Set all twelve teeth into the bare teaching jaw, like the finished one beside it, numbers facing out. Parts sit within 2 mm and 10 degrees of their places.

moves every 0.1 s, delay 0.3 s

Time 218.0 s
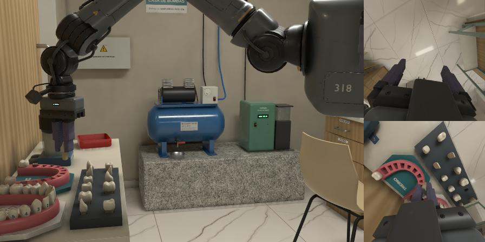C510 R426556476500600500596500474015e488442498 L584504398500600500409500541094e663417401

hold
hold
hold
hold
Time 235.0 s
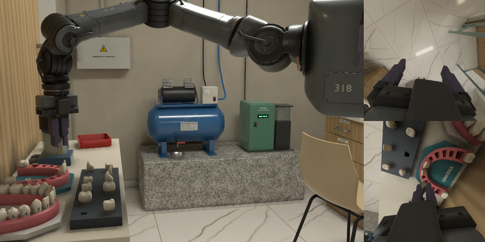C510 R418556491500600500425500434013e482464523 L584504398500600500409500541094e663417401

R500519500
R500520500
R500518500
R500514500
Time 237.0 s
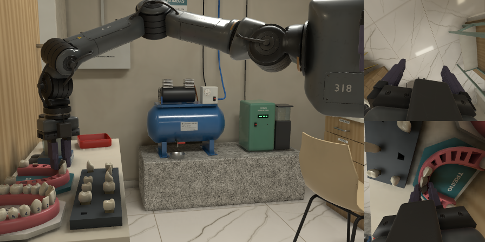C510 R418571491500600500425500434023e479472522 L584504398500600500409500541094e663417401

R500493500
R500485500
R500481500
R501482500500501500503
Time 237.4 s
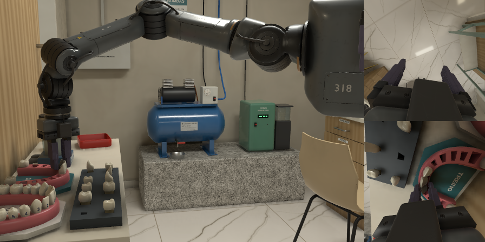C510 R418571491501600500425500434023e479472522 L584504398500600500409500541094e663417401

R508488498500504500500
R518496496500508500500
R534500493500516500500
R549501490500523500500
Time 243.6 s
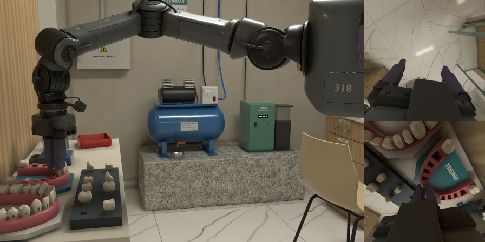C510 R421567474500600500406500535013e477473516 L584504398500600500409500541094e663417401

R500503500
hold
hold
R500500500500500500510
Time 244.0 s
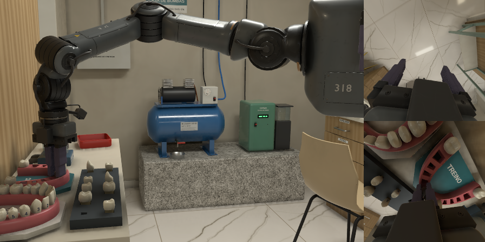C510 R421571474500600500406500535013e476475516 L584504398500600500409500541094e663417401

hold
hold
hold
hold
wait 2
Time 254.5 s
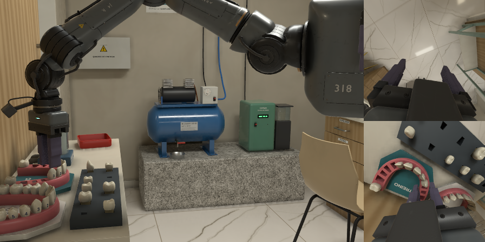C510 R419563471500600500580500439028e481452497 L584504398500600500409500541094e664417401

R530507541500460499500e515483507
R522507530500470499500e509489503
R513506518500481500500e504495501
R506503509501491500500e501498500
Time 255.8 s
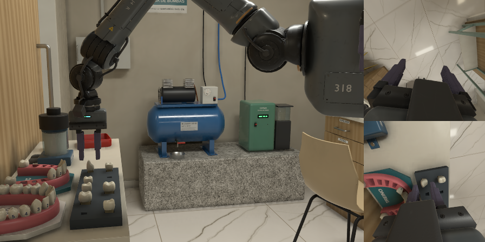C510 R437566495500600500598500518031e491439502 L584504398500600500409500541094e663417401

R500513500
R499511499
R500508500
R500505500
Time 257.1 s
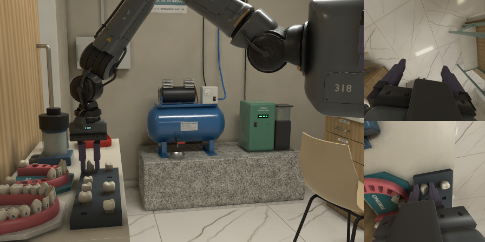C510 R437574495500600500598500518020e487444503 L584504398500600500409500541094e663417401

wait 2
R500494500
R500486500
R500477500
R500472500500501500500
R498471500500505500500
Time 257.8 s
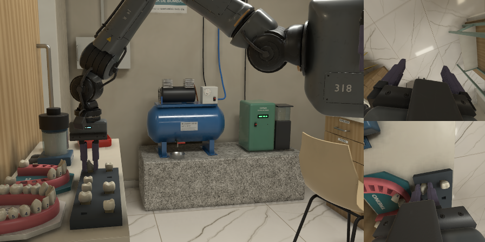C510 R437574495500600500598500518018e487444503 L584504398500600500409500541094e663417401

R496474500500512499500
R491480499500524499500
R487487499500535500500
R485494499500542500500
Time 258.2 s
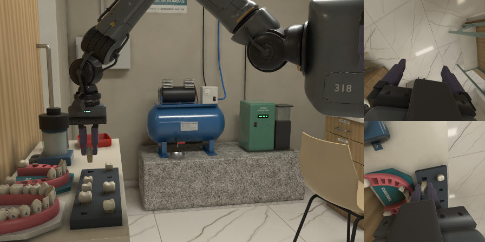C510 R437562495500600500599500515018e493437503 L584504398500600500409500541094e663417401

R484498499500545500500
R484500499500547500500
R483500499500548500500
R483500499500547500500
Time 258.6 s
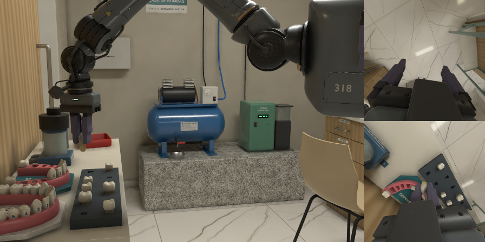C510 R431555495500600500594500466018e494437507 L584504398500600500409500541094e663417401

R483501499501547500500
R484501499501548500500
R484501499500547501500
R484501499500544501500
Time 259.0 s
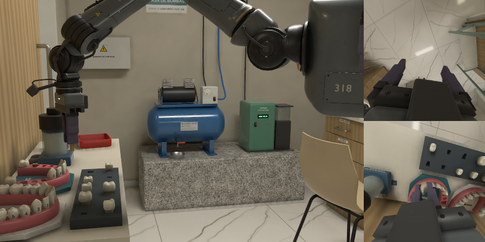C510 R424555494501600499548499412018e489444512 L584504398500600500409500541094e663417401

R486502500501539500500
R491502500501528500500
R495501500500517500500
R497500500500508500500
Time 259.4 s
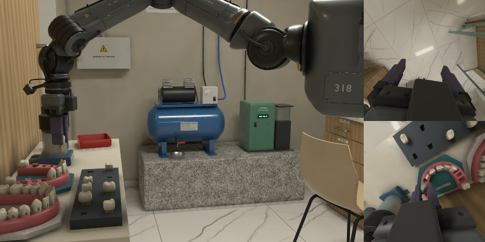C510 R417556494500600499479499402018e485453515 L584504398500600500409500541094e663417401

hold
hold
hold
hold
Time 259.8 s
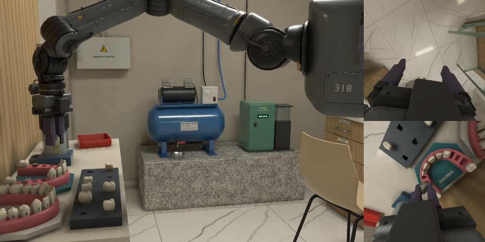C510 R414556494500600500451500413018e483457514 L584504398500600500409500541094e663417401

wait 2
R501506500
R502513500
R501518500499500500500
R500520499
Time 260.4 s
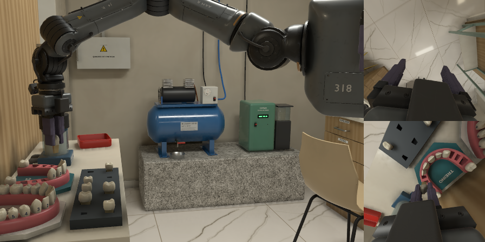C510 R414556494500600500451500413018e483456514 L584504398500600500409500541094e663417401

R500519500
R500517500
R500514500
R500512500
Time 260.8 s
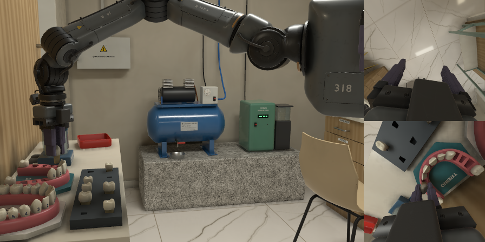C510 R414564494500600499451499413018e481461515 L584504398500600500409500541094e663417401

R500509500
R500506500
R500503500
hold
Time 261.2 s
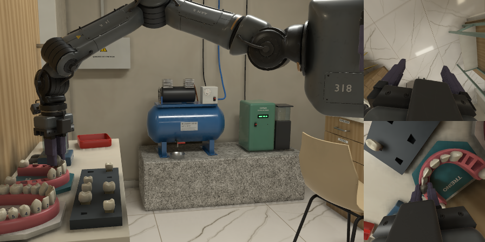C510 R414570494500600499451499413018e480464516 L584504398500600500409500541094e663417401

hold
R500500500500500500510
hold
hold
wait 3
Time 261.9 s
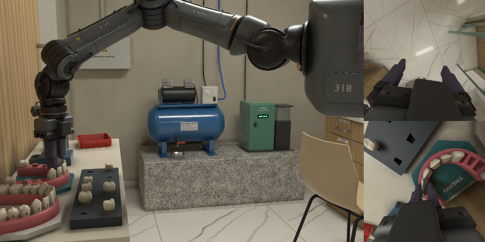C510 R414571494500600499451499413018e479465516 L584504398500600500409500541094e663417401

hold
hold
hold
hold
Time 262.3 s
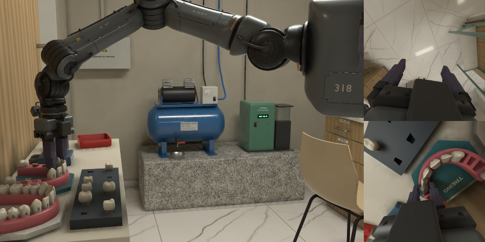C510 R414571494500600499451499413028e479465516 L584504398500600500409500541094e663417401

hold
R500493500
R500486500
R500481500
R501481499500500500506
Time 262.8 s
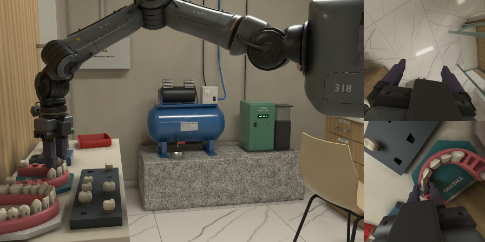C510 R414571494500600499451499413028e479465516 L584504398500600500409500541094e663417401

R504489495500502500500
R509497488500505500500
R518500476500509499500
R525500465500513500500
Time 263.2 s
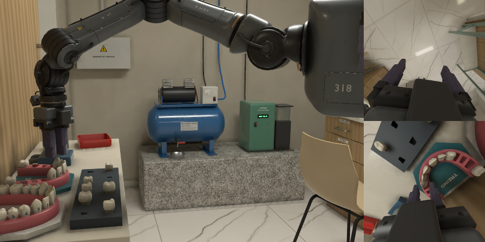C510 R415564494500600499451499413028e481461516 L584504398500600500409500541094e663417401

R531500457500516500500e501499500
R534500454500518500500
R535500453500518500500
R535500452500518499500
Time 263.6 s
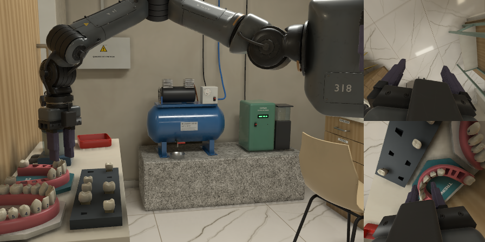C510 R424563481500600499437499422034e482460517 L584504398500600500409500541094e663417401

R535501453500519499500
R535502453500519500500e490512484
R534503453500518500500e490507477
R534504453500518499500e492501470
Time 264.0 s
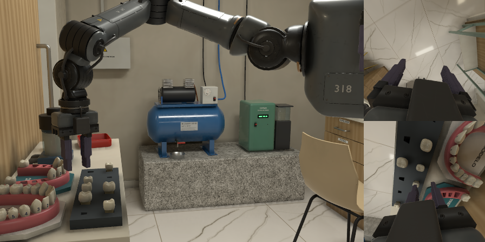C510 R439563460500600500418500443034e480463516 L584504398500600500409500541094e663417401

R532505456499517499500e495495467
R528505461499515500500e498493467
R521504471499511500500
R513503482500507500500
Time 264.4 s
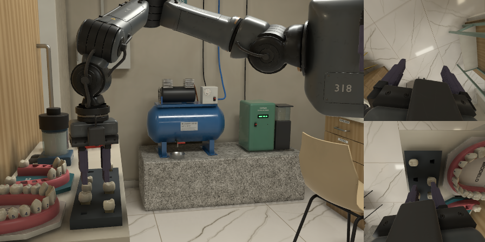C510 R452565442500600500407500464034e476466505 L584504398500600500409500541094e663417401

R505500492
R501499498499501499500
R500500500
hold
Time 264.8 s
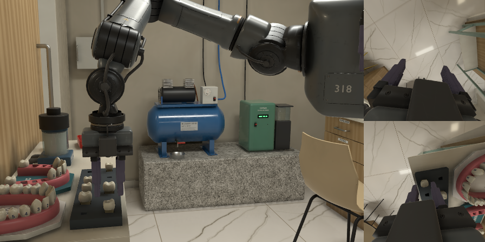C510 R462567428499600501402499482034e476463493 L584504398500600500409500541094e663417401

hold
hold
hold
R499504499
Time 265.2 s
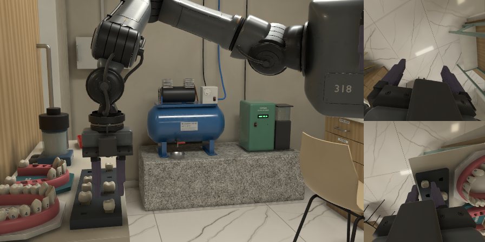C510 R462567428500600500402500482034e475463494 L584504398500600500409500541094e664417401

R499508499
R500512499
R500513499
R500511500
R500508500
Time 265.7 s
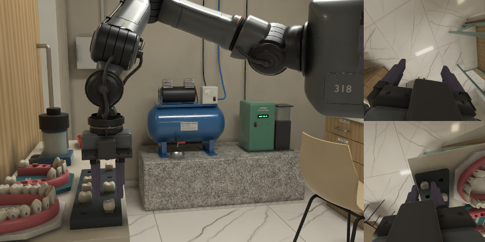C510 R462568428500600500402500482034e475464493 L584504398500600500409500541094e664417401

R500506500
hold
R500501500
R500501500500500500477
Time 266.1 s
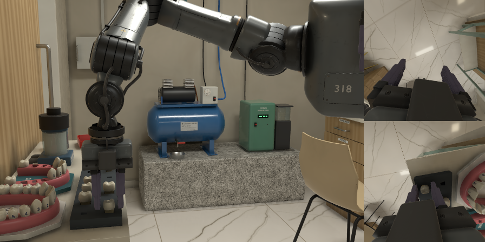C510 R462573428500600500402500482034e475466491 L584504398500600500409500541094e664417401

hold
hold
hold
hold
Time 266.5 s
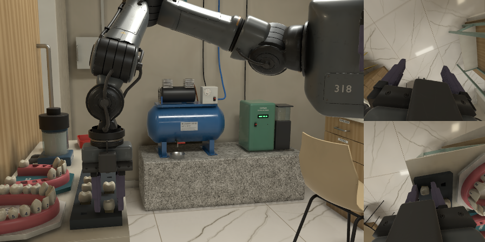C510 R462574428500600500402500482034e474466491 L584504398500600500409500541094e664417401

hold
hold
hold
R500493500
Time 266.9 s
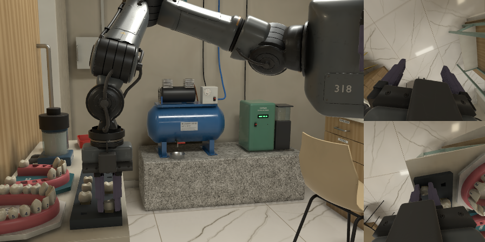C510 R462574428500600500402500482022e474466491 L584504398500600500409500541094e664417401

R500485500
R500477500
R499472501
R494471505501504500500
R486474511501509500500
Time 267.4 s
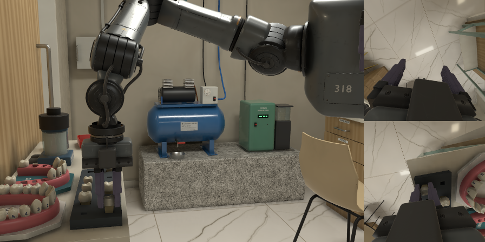C510 R462571428500600499402500482021e475465492 L584504398500600500409500541094e664417401

R474480521500518500500
R463488530500526500500e501504522
R455494536501531500500e502502518
R450498539501534500500e503498513
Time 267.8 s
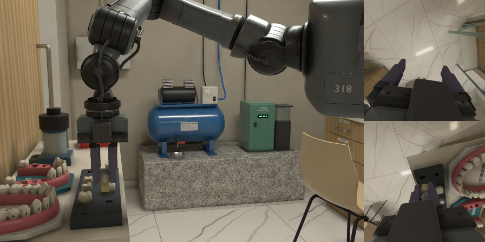C510 R459559430500600500401500489021e477461497 L584504398500600500409500541094e664417401

R449501541500535501500e502500510
R450501540500534501500e499507507
R453502538501532500500
R458502534501529501500
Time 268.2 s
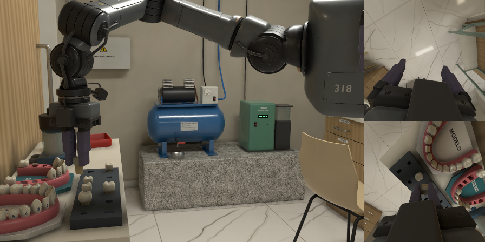C510 R440555446501600500406501534021e477463505 L584504398500600500409500541094e664417401

R470502524500521501500
R482502514500512500500
R492501506501506500500
hold
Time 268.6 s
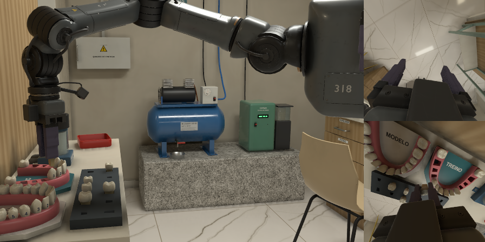C510 R421556461501600500429500571021e476466506 L584504398500600500409500541094e664417401

hold
hold
hold
hold
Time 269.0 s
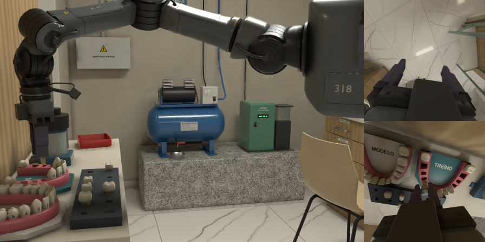C510 R415556466500600501443500582021e475467504 L584504398500600500409500541094e664417401

hold
R499506499
R499512499499500500500
R500518499
R500520500
R500520500
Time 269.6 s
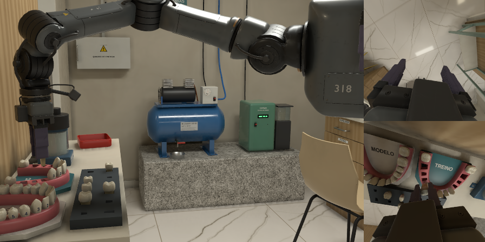C510 R414558466500600501443500582021e475468504 L584504398500600500409500541094e663417401

R500517500
R500514500
R500512500
R499509500
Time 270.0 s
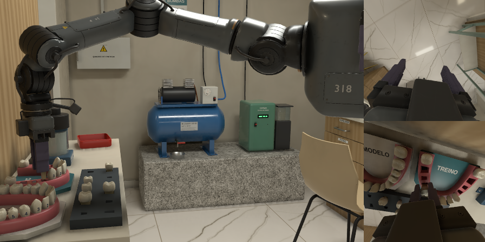C510 R414566466500600500443500582021e474472504 L584504398500600500409500541094e663417401

R500506500
hold
hold
R500500500
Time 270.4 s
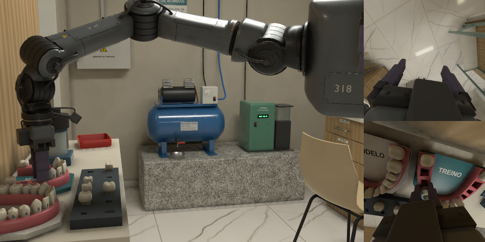C510 R414571466500600500443500582021e473474504 L584504398500600500409500541094e663417401

hold
R500500500500500500510
hold
hold
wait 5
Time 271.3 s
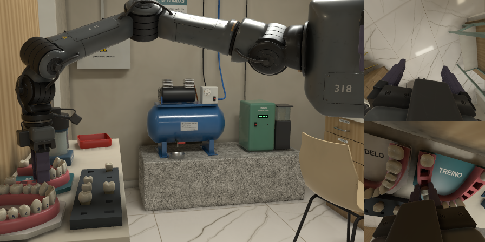C510 R414572466500600500443500582030e473475504 L584504398500600500409500541094e664417401

hold
hold
R500493500
R500485500
R499481500
